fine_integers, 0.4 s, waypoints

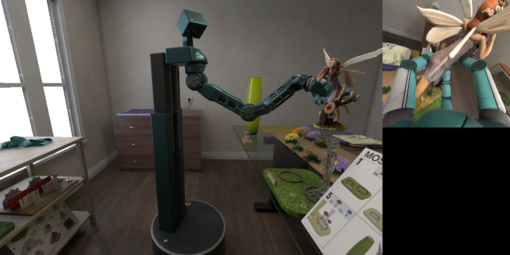R 670 -216 411, 4 -98 -20, -100 -2 -9, 37, tips 0 -39 158, 18 10 152, -18 10 152. Base. Camera 415 -1021 458, -34 91 -24, 94 34 -2
66981,-21580,41088,13400,-14131,11869,3671,0,-3874,15846,1797,1037,15223,-1773,1024,15178,0,0,0

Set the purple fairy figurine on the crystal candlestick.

68152,-26653,40360,12333,-14734,11133,2212,0,-2136,15493,1365,777,15040,-1298,738,14976,0,-1,1
